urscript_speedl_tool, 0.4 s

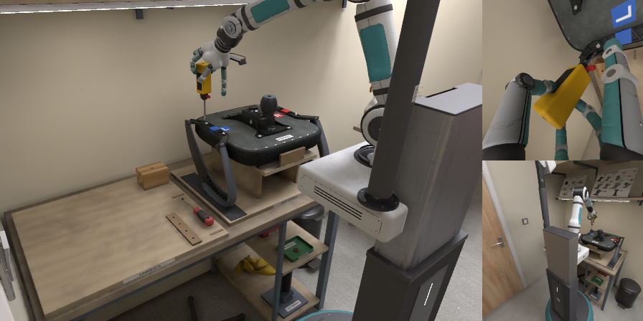R -129 340 1323, -47 75 47, -68 3 -74, 40, tips 0 -30 144, 96 -31 142, 15 22 146, -19 20 146, -89 -29 145. Base. Camera 791, 1 46 89, 100 -2 0

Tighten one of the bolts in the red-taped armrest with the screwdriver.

speedl(in_tool([-0.050, -0.059, -0.088, 0.20, -0.04, 0.35]), a=5)
rq_move(214)
set_thumb([0.000, 0.000, 0.000])
set_index([0.000, 0.000, 0.000])
set_middle([0.000, 0.000, 0.000])
set_ring([0.000, 0.000, 0.000])
set_little([0.000, 0.000, 0.000])
set_base([0.000, 0.000, 0.000])
